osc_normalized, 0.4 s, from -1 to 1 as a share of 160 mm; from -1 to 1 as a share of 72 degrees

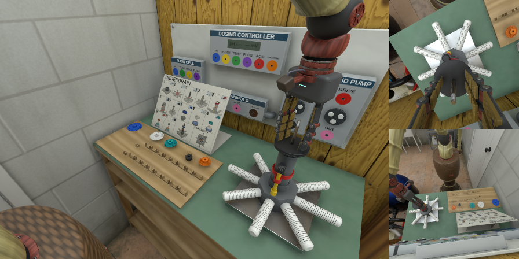R 576 -395 272, 1 -1 -100, 59 81 0, 49. Base. Camera 113 -348 571, 73 39 -56, 45 -89 -3

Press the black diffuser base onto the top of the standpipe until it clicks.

[0.026, -0.022, 0.243, 0.001, 0.002, 0.000, 0.20, 0.000, 0.000, 0.000]
